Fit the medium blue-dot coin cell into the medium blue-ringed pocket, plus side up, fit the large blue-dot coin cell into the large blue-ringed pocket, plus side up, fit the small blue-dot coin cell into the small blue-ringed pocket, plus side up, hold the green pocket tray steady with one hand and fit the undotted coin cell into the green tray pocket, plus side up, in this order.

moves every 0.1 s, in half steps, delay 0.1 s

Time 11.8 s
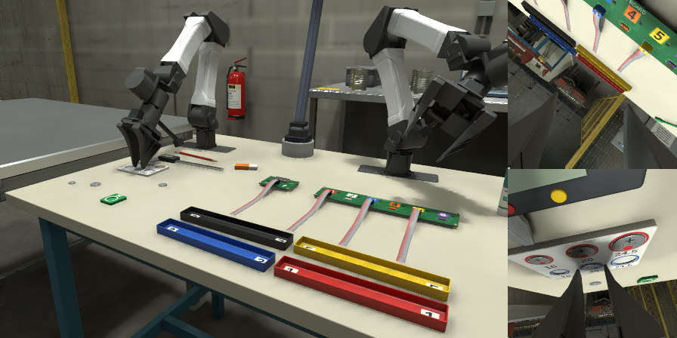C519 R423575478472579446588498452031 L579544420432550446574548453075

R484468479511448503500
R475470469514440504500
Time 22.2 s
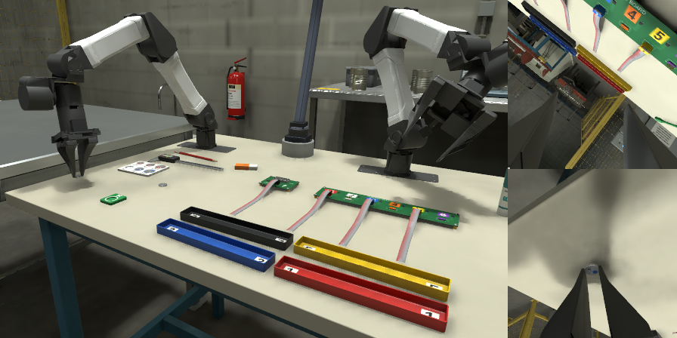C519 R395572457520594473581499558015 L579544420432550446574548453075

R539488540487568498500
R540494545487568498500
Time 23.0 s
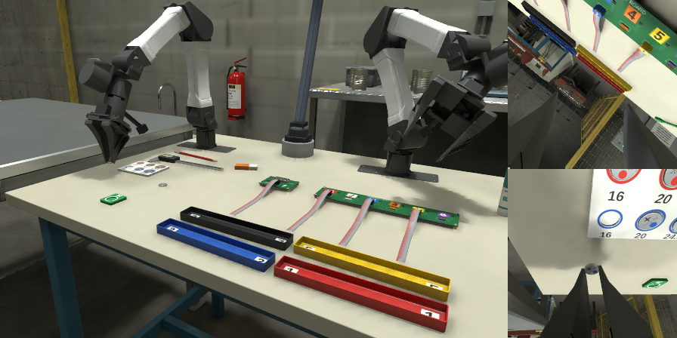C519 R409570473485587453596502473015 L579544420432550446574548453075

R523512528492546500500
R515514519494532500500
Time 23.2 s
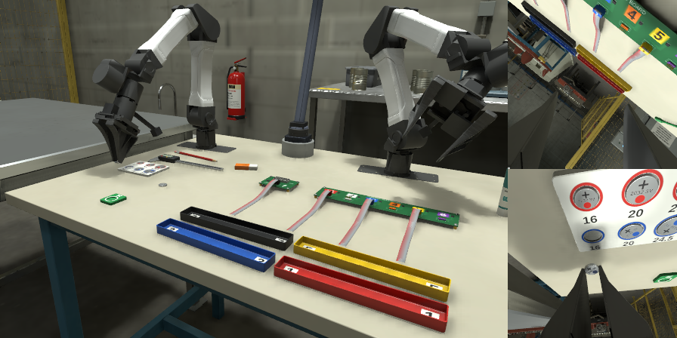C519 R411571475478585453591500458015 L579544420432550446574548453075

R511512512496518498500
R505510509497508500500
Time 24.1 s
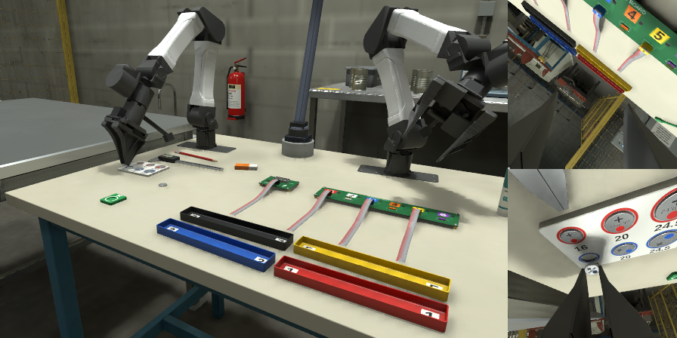C519 R414574480469584454581498442015 L579544420432550446574548453075

R505506509
R505504509
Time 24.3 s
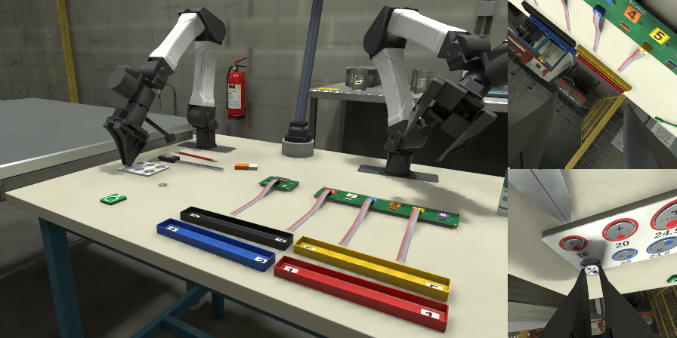C519 R415575481470584455581498441015 L579544420432550446574548453075

R504502507
R505502509
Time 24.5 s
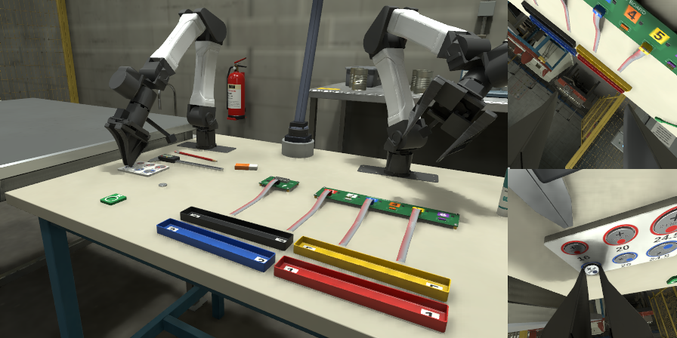C519 R415575481469584454581498441015 L579544420432550446574548453075

R505502509
hold
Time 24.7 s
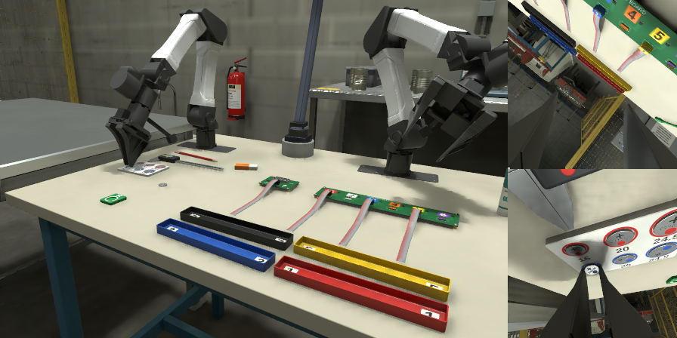C519 R416575482469583454581498441015 L579544420432550446574548453075

hold
hold
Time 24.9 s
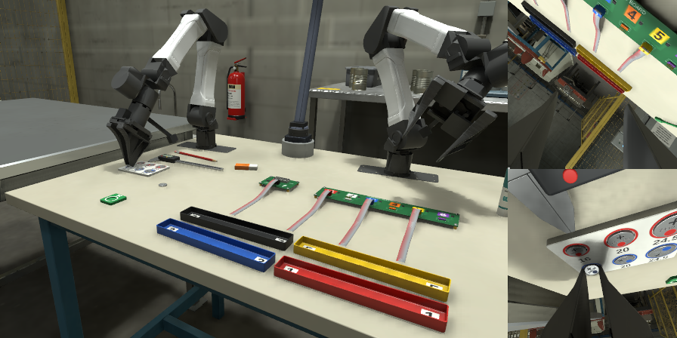C519 R416575482469583454581498441015 L579544420432550446574548453075

R501502504501500501510
R501502504501500501506
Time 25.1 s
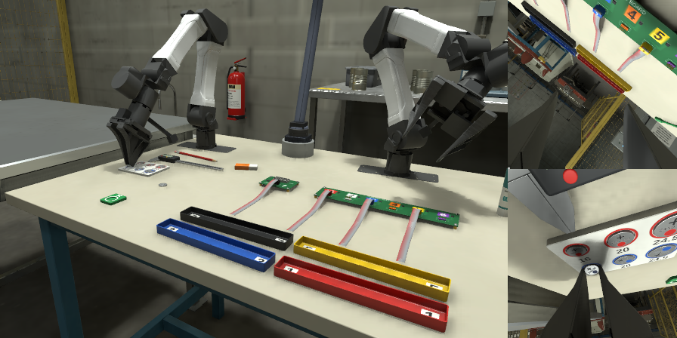C519 R416575482469583454581498441015 L579544420432550446574548453075

hold
hold
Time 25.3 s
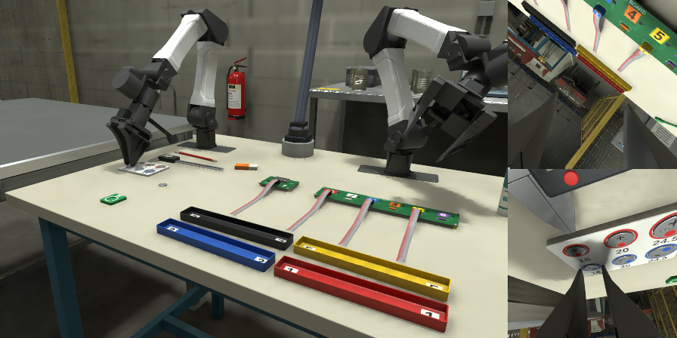C519 R416575482469583454581498442021 L579544420432550446574548453075

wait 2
R504490499503484500509 L474496507511500501471
R507478493506466500500 L445492517523500501500
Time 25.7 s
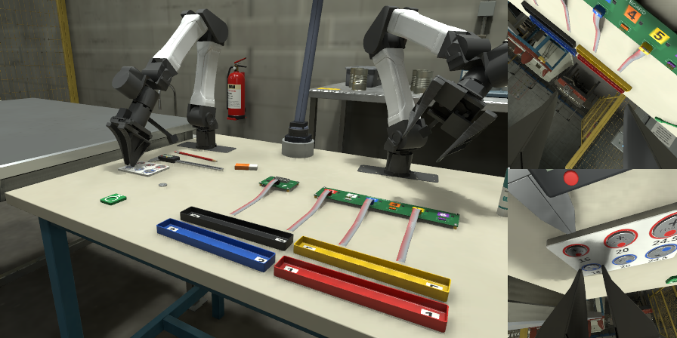C519 R416575482469583454581498442021 L579544420432550446574549453075

R518470481507448502500 L414486526534498502500
R524470473507438502500 L393484531540496499500
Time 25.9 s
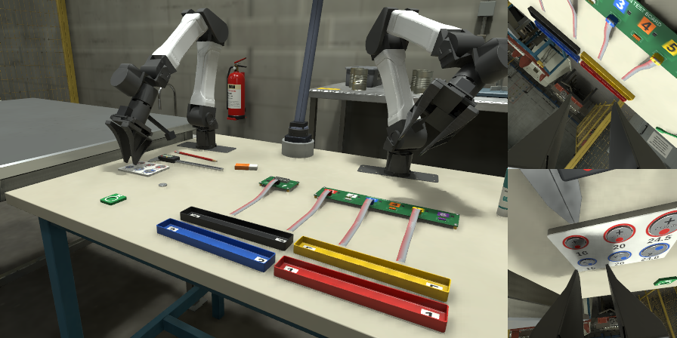C519 R417573481475584452588499453030 L573543422432554450573553457046

R529474466508434500500 L379480533544494498500
R532480464508432500500 L373478536543490497500
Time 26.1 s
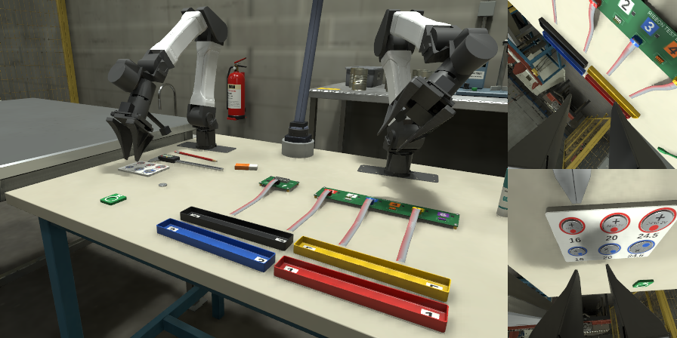C519 R419571479482585450594501467030 L565542424432558456573557463046

R533486462507432502500 L369480540539488495500
R535492461507430502500 L366480542537486494500
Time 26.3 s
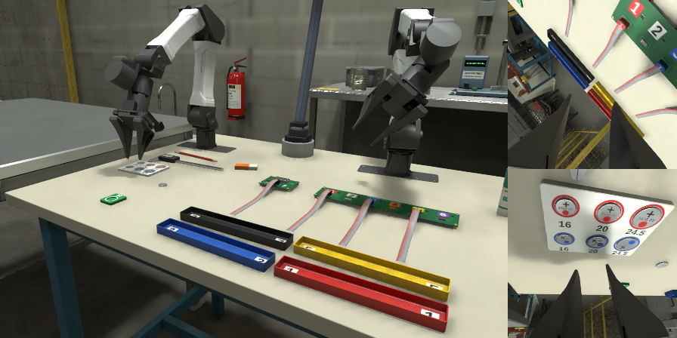C519 R423568475496586450600502494030 L550539428434566464575562476046

R535496458507430502500 L366480542534484493500
R536500457507430502500 L367478541529482493500
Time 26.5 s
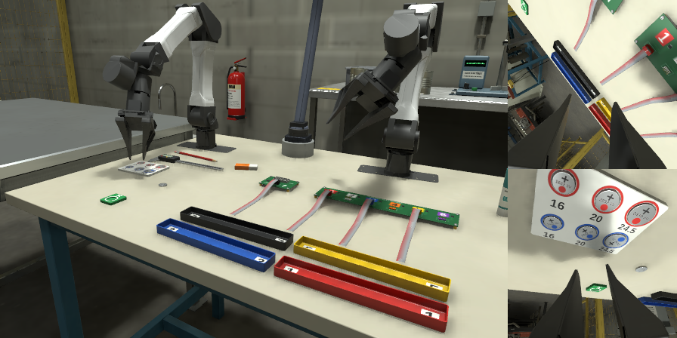C519 R426567471507588452598502517030 L538537432437571469577563487046

R536500457507430502500 L367480541526480493500
R536502457507432502500 L367482541523478496500
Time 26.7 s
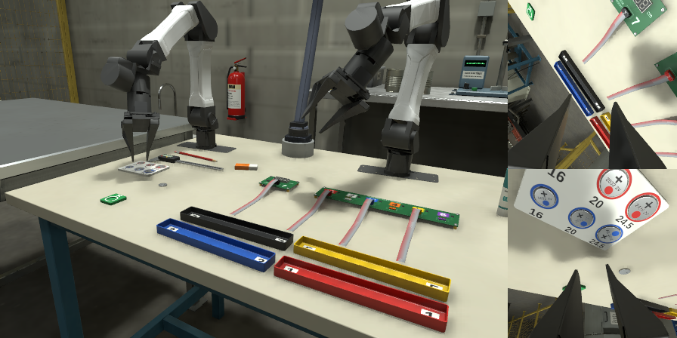C519 R429567467516589457592502539030 L525535436440575472578562497046

R536504457507432502500 L366484542520476495500
R536508460508432500500 L363484542517476498500
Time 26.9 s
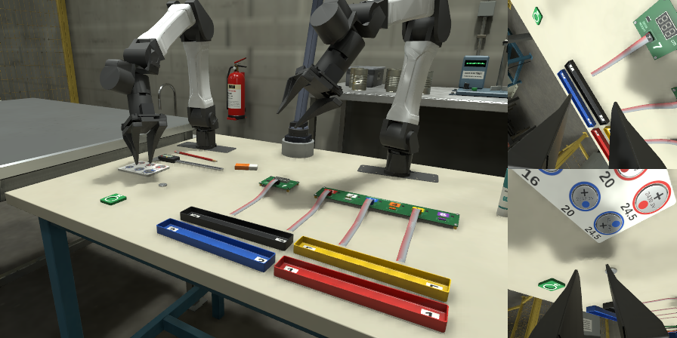C519 R433568463525590464581501559030 L512533440443578474579561507046

R536510462508432500500 L363484539515476502500
R537514464507432502500 L365484538512476505500
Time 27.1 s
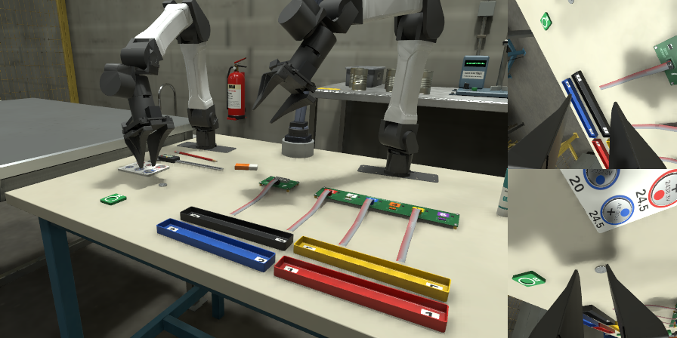C519 R436568460532591472566500575030 L499532443445579474578560517046

R534516466507434502500 L376488536511478506500
R533518471507440502500 L392492532509480508500
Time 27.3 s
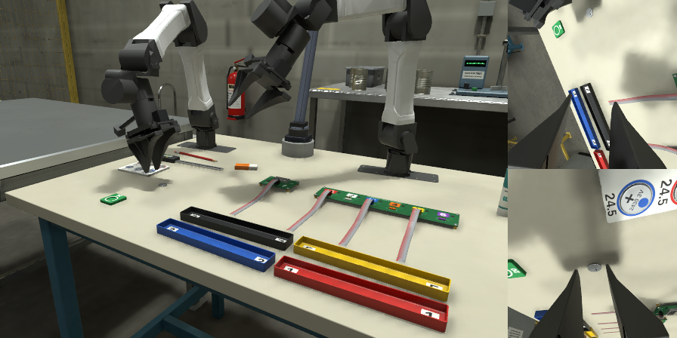C519 R439569457535591480552499585030 L490530446445579473576561523046

R525520477506452500500 L412498525508484509500
R518518487504464502500 L435500518505488509500
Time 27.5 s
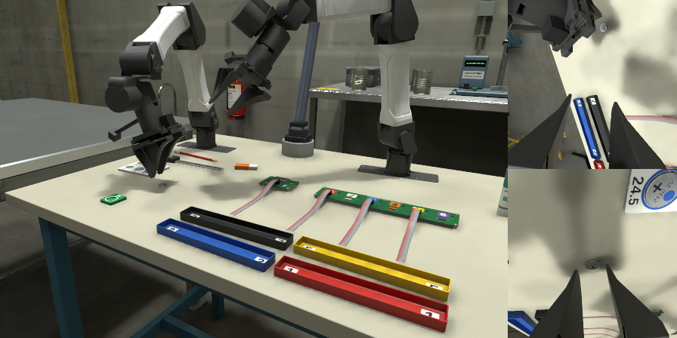C519 R442571454538592491530496595030 L477529449445578472572562532046

R510512493501478501500 L463502509
hold
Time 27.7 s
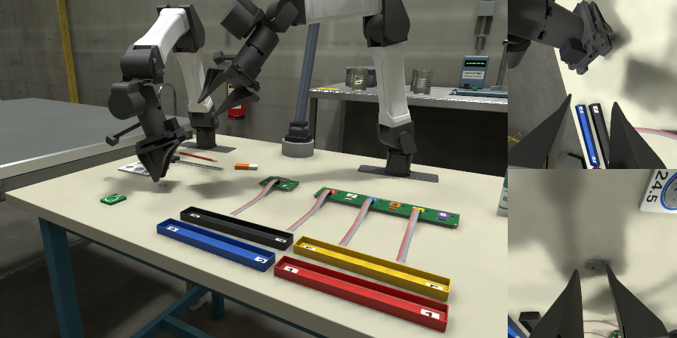C519 R444573453539592497520495598030 L471529451444577471569563535046

L494500500
hold
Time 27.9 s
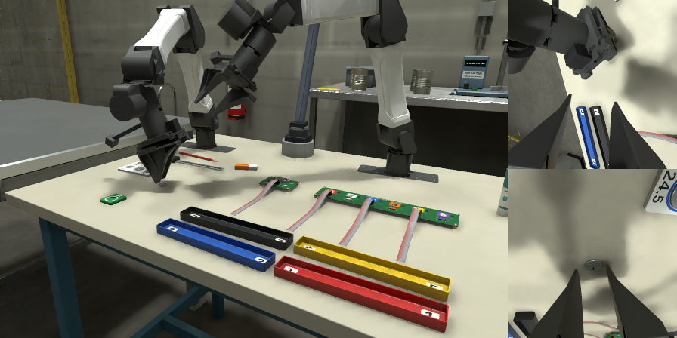C519 R444573452539592497518496598030 L471530451444577471569563535046

R500502500
R506508500
R510516499
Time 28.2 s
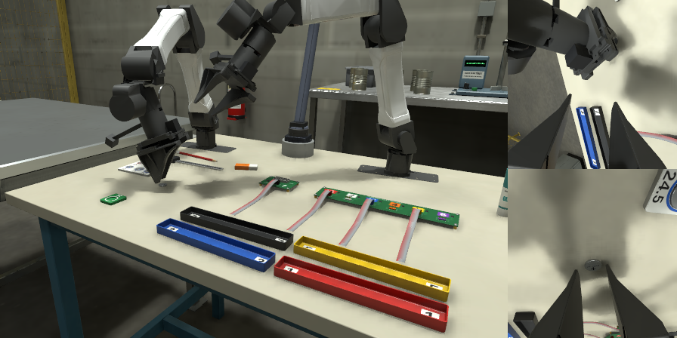C519 R444573452539592497518496598030 L470529451444577471569563535046

R510518499
R507512499
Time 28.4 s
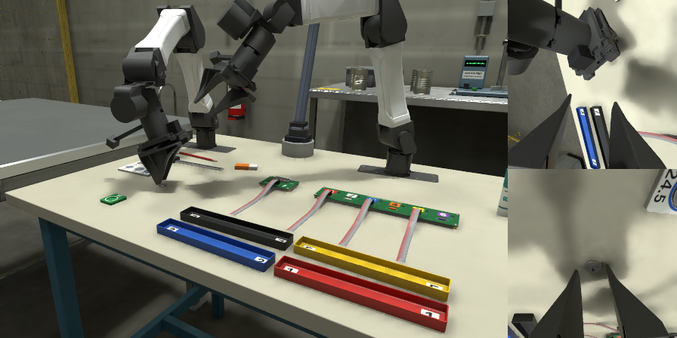C519 R445574452539592497518496598030 L470529451443577471569563535046

R503506500
R500504500
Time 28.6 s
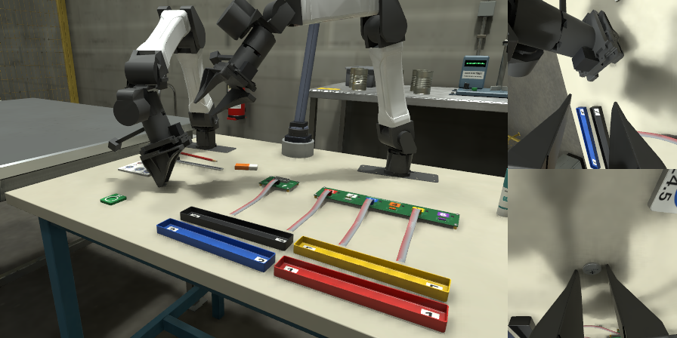C519 R446575452539592497518496598030 L470529451443577471569563535046

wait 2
R500504500500500500488
hold
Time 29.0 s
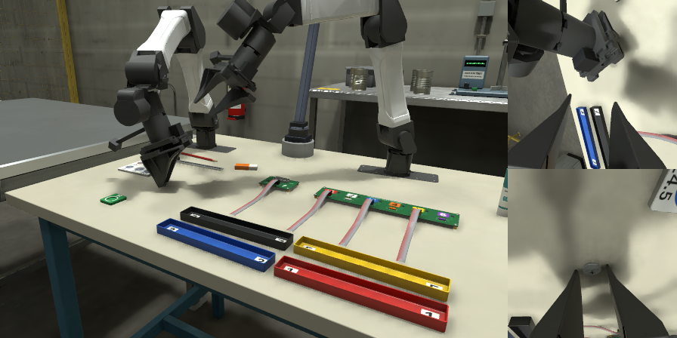C519 R446576452538592497518496598030 L470529451443577471569563535046

hold
R499504493499500501497
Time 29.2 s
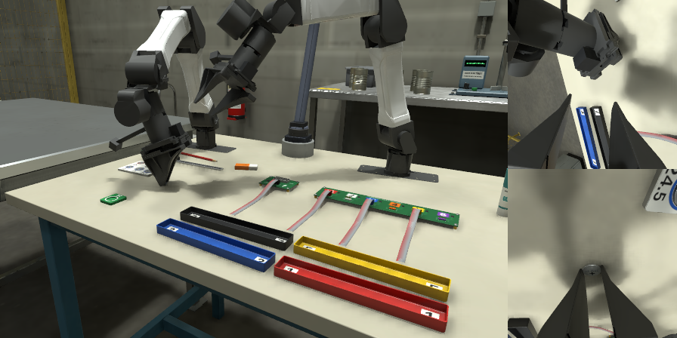C519 R446576453539592498518494598019 L470529451443577471569563535046

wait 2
R498496491496504498496
R495484486495510497508
R487472474493520493500
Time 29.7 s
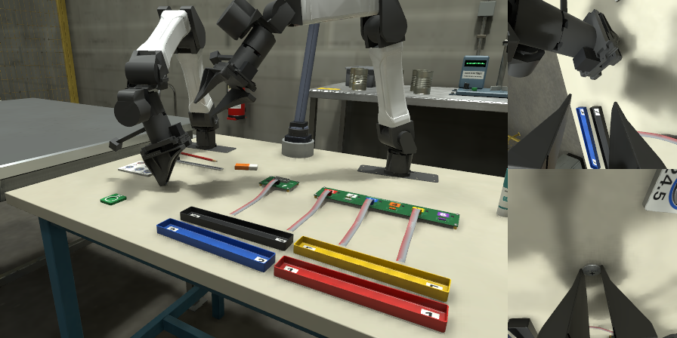C519 R446575453539592498519494598019 L470529451443577471569563535046

R474464459491528490500
R466468450492534488500
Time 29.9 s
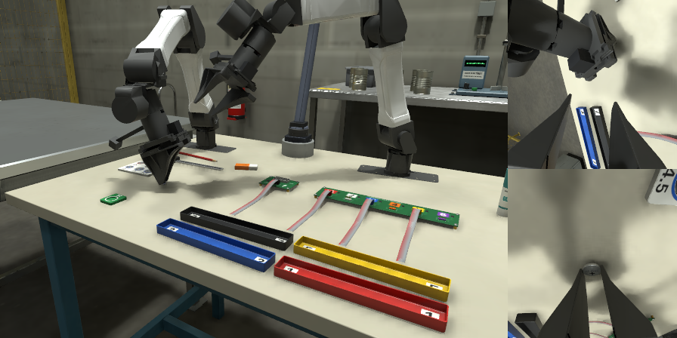C519 R445573451540591494524496597019 L470529451443577471569563535046

R462476445492534485500
R459486443494536484500 L490510495
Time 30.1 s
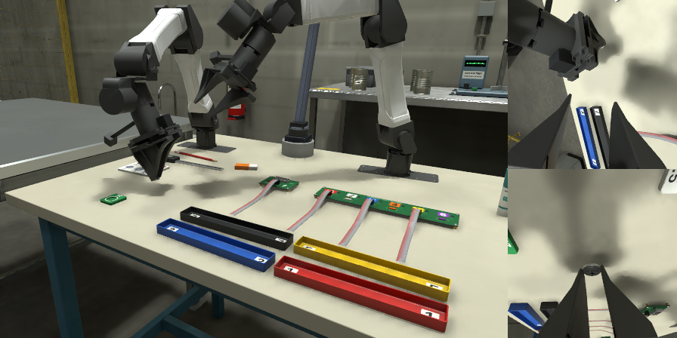C519 R442570446543589487534498594019 L470529451443577471569563535046

R458492438494536484500 L474528486
R457498440492536485500 L457550476
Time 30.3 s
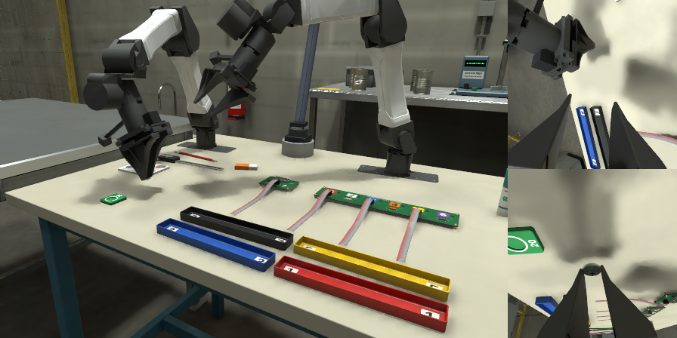C519 R438568441545587480545498590019 L470530451444577471569563535046

R458502441492536485500 L442566468
R459508445494534487500 L434576462
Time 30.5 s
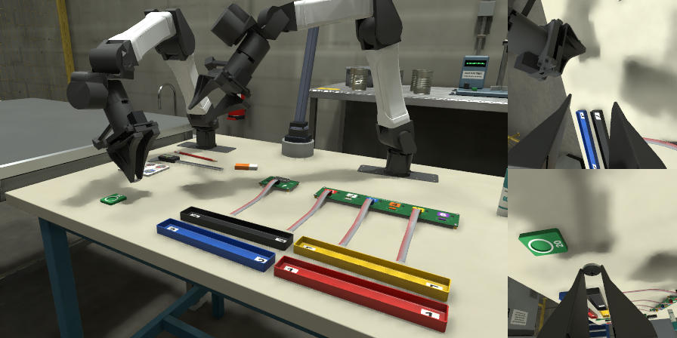C519 R434568435546584473555497584019 L466534449444577471569563536046

R464514451494532487500 L428580462
R469516463493526490500 L433576464
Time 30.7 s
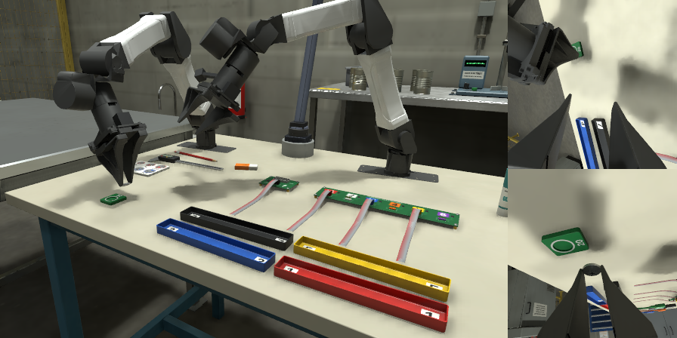C519 R430568430547581465564496577019 L460541445444577471569563536046

R479516473495520491500 L438570467
R485514486497512494500 L449560473
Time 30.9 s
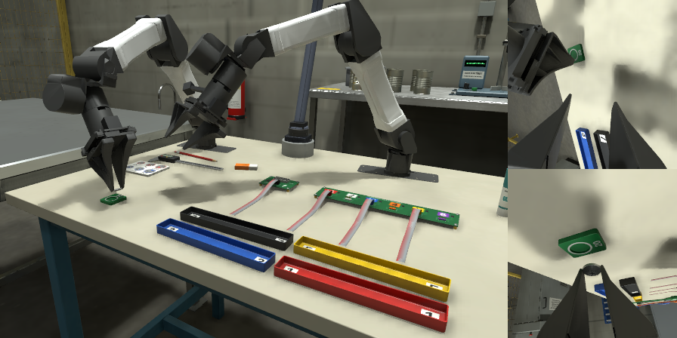C519 R428570427546580461569495572019 L455547443444577471569563536046

R490512495 L460548479
R496508501 L472530487
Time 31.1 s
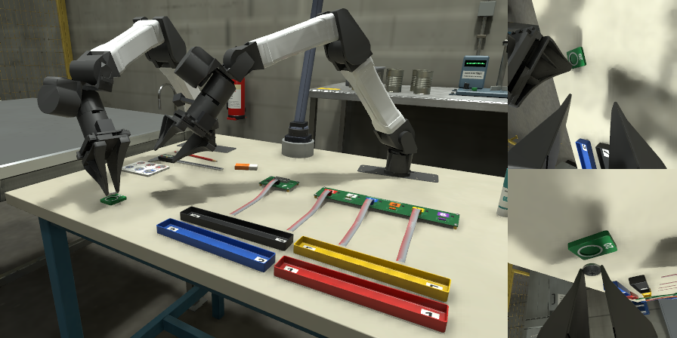C519 R426571425546578457573495568019 L449553440444577471569563536046

hold
hold
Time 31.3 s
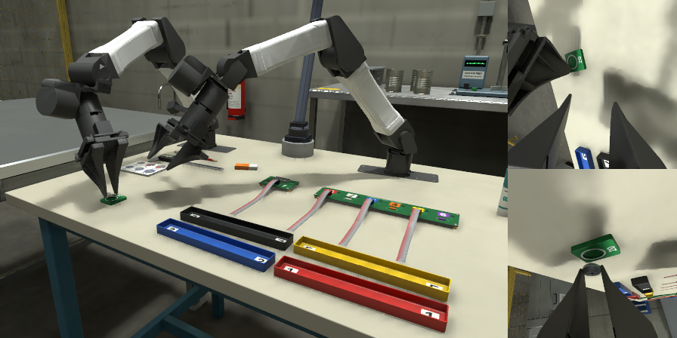C519 R425572425546578456574494567019 L446558438444577471569563536046

R500502500
hold
L490512495501502499464
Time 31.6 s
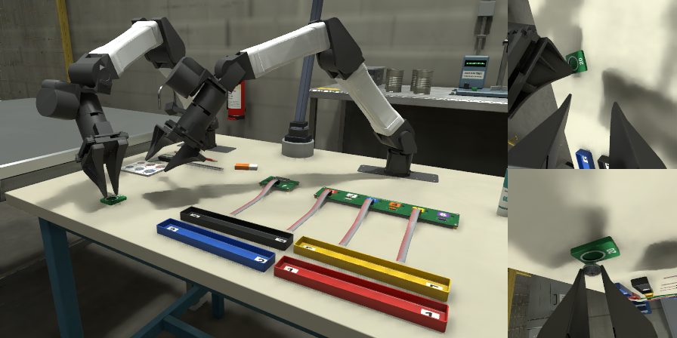C519 R425572425546578457574494567019 L445558437444577471569563536046

L477526486
L462540478500502500500
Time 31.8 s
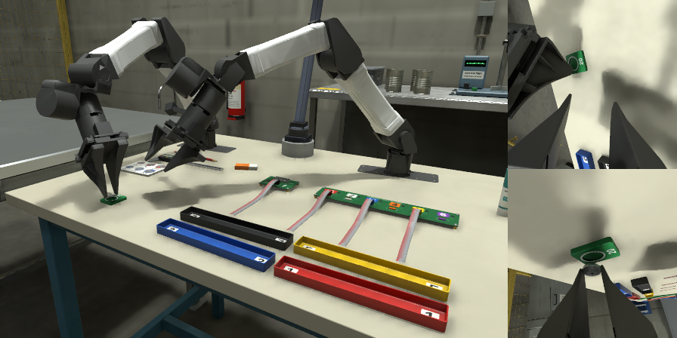C519 R425572425546578457574494567019 L444558437444577471569563536045

L453550475501504501500
L456550475
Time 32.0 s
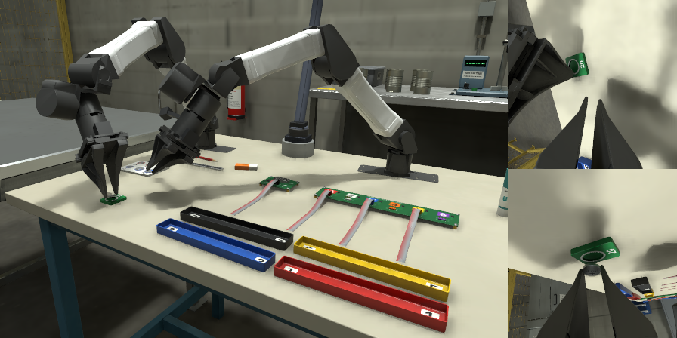C519 R425572425546578457574494567019 L441562435444577471569563535010

L466542480
L478528485500502500500
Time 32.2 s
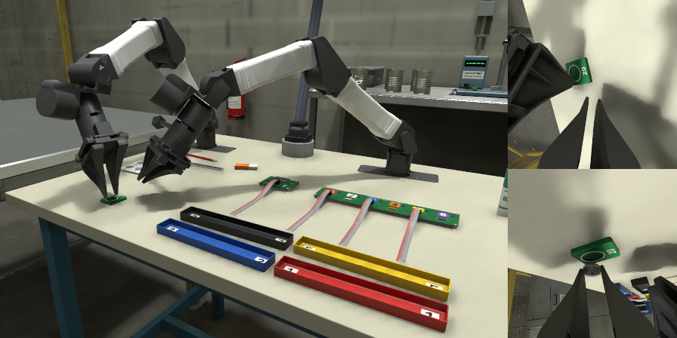C519 R425572425546578457574494567019 L437565433443577472569564535010

L491516492
hold
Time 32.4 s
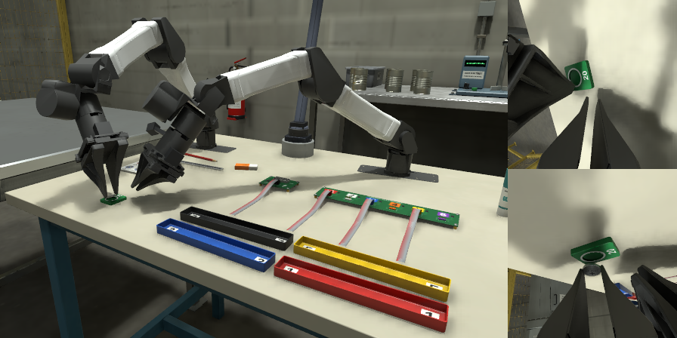C519 R425572425546578457574494567019 L434568431442577473569564535010

hold
hold
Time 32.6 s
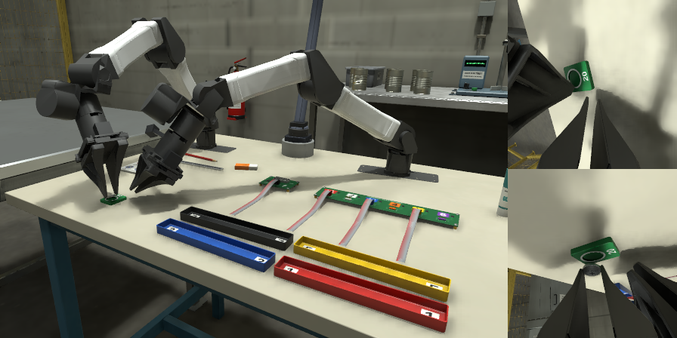C519 R425572425546578457574494567019 L434569431442577473569564534010

L492508500
L485514498
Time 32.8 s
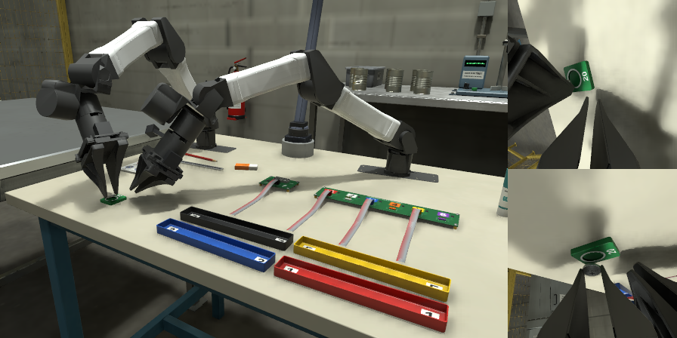C519 R425572425546578457574494567019 L434569431442577473569564534010

L483516496
L486514496
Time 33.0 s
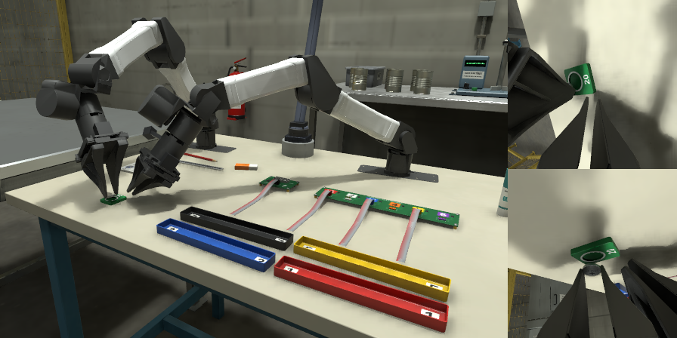C519 R425572425546578457574494567019 L432570430442577473569564534010

L489512497
L492510500
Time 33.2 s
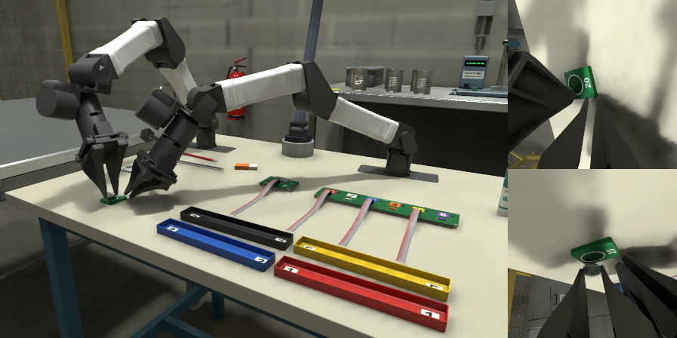C519 R425572425546578457574494567019 L431571430442577473568564534010

L496508498
L499508499
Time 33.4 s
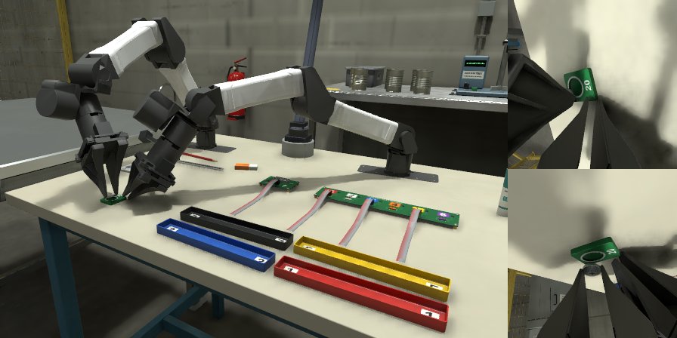C519 R425572425546578457574494567019 L430571430441576472568565534010

L499508501
L500510503
hold
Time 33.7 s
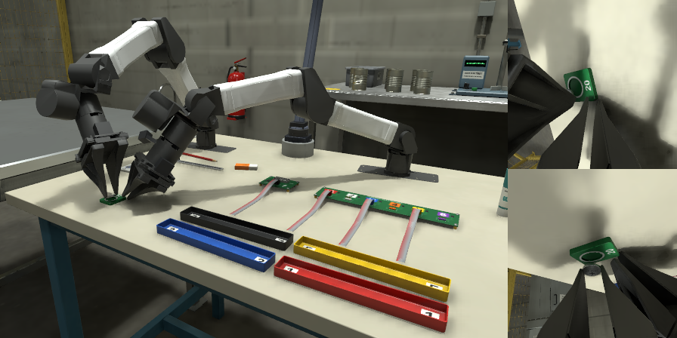C519 R425572425546578457574494567019 L429571430441576472568565534010

L503512500500500497500
hold
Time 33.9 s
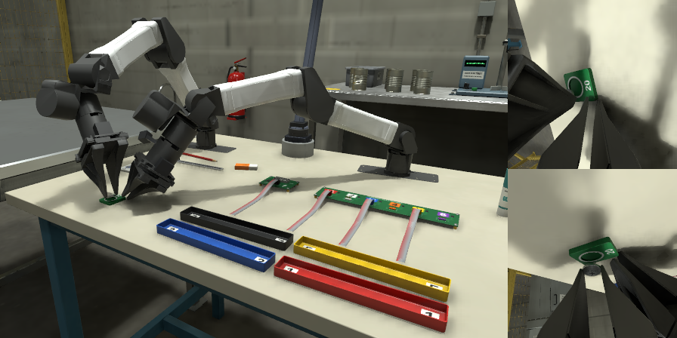C519 R425572425546578457574494567019 L429571430441576472568565534010

hold
L504510502500500497497
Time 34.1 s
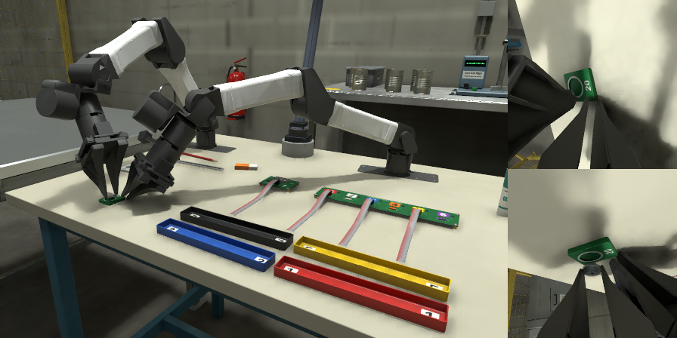C519 R425572425546578457574494567019 L429571429441576472568565534010

hold
hold
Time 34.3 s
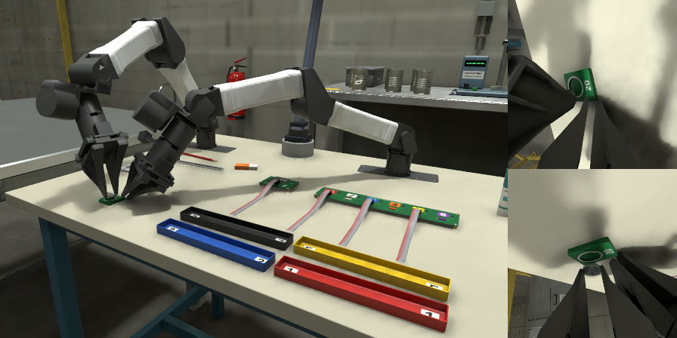C519 R425572425546578457574494567019 L429571430441576472568565534004

L506512500
hold
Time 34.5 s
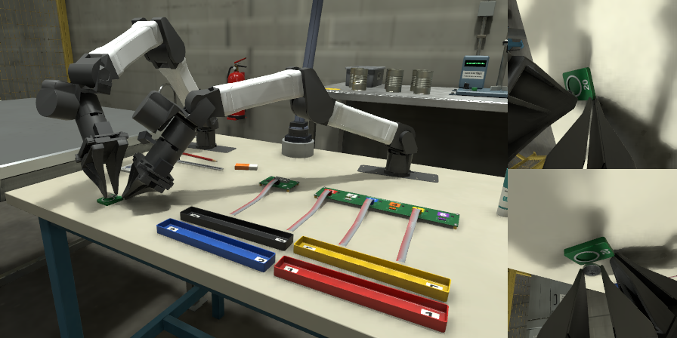C519 R425572425546578457574494567019 L429571429440575472567566534004

hold
L507510502
